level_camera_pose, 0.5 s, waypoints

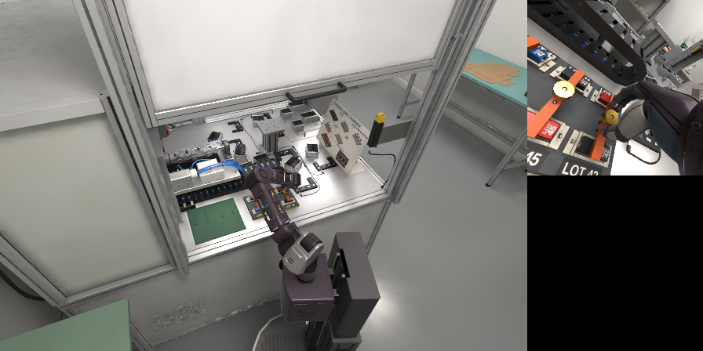R 115 1189 1120, 1 100 0, -22 0 98, 34, tips 13 16 104, 21 62 105, 5 62 105, -8 34 55, -18 33 50. Base. Camera 1252, 0 69 72, 100 0 0
R529797530501600500478500598034t500500500i500500500m500500500r500500500l500500500 B500500500

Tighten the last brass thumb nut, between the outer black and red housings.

R529797530500600500479500598024t500505500i499496500m500495500
